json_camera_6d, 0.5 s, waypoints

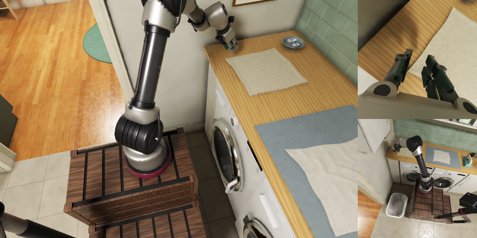R 275 -384 1121, 46 28 84, 57 63 -52, 34. Camera 1639, -6 -61 -79
{"arm": {"position": [0.275, -0.384, 1.121], "rotation": [0.676, -0.725, -0.131, 0.574, 0.630, -0.523], "gripper": 0.034}}

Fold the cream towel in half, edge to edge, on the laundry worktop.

{"arm": {"position": [0.284, -0.345, 1.159], "rotation": [0.676, -0.726, -0.130, 0.575, 0.629, -0.523], "gripper": 0.034}}
